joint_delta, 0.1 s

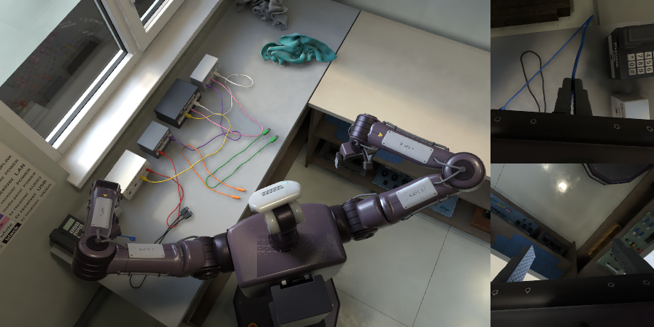R joints 3 120 4 135 -72 26 139, 329 -335 233, 0 0 -100, 0 100 0, 110. L joints -3 126 -26 109 -70 12 50, 282 588 187, -23 31 -92, 81 58 0, 3. Torso joints 706. Base. Camera -211 77 1561, 43 -2 -90, -23 -97 -8

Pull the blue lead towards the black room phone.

L500500500500500500500497 B500500500
